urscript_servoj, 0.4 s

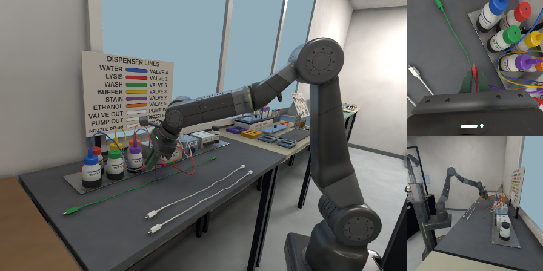R joints -6 31 78 -5 43 147, 673 -17 95, 47 -1 -88, 58 -75 32, 13. Torso joints 331. Base. Camera 370 615 410, 19 -94 -28, -97 -22 9
servoj([-0.0995, 0.5435, 1.3676, -0.0832, 0.7478, 2.5652])
rq_move(224)
set_torso([0.331])
set_base([0.000, 0.000, 0.0000])

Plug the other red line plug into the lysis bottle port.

servoj([-0.1353, 0.5763, 1.2481, -0.2307, 0.8669, 2.3963])
rq_move(255)
